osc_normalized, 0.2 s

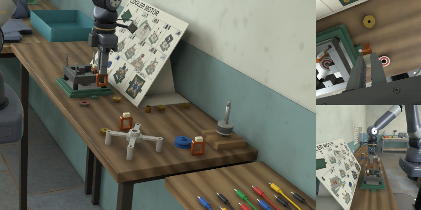R 455 132 924, 0 0 -100, -3 -100 0, 11. Camera -128 -1303 1442, 45 81 -37, 89 -44 10

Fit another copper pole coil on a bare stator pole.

[-0.026, 0.236, 0.163, -0.001, -0.003, 0.024, 1.00]
